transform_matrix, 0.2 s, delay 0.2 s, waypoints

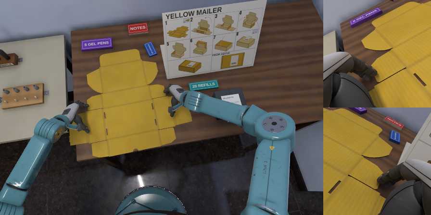R 554 -190 805, -9 30 -95, 100 3 -9, 96, tips 15 -12 123, 21 106 124, 4 106 125. L 543 172 805, -7 -31 -95, -100 -3 9, 96, tips 15 12 123, 21 -106 124, 4 -106 125. Base. Camera 209 -88 1736, 33 -7 -94, -17 -99 1
right matrix: -0.003 0.996 -0.094 0.554 0.952 0.032 0.305 -0.190 0.306 -0.088 -0.948 0.805; gripper: 0.096; thumb: 0.015 -0.012 0.123; index: 0.021 0.106 0.124; middle: 0.004 0.106 0.125
left matrix: 0.055 -0.996 -0.072 0.543 -0.949 -0.029 -0.315 0.172 0.311 0.086 -0.946 0.805; gripper: 0.096; thumb: 0.015 0.012 0.123; index: 0.021 -0.106 0.124; middle: 0.004 -0.106 0.125
base: 0.000 0.000 0.000

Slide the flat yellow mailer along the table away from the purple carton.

right matrix: -0.003 0.996 -0.094 0.554 0.952 0.032 0.305 -0.190 0.306 -0.089 -0.948 0.803
left matrix: 0.055 -0.996 -0.072 0.543 -0.949 -0.029 -0.315 0.172 0.311 0.085 -0.946 0.801
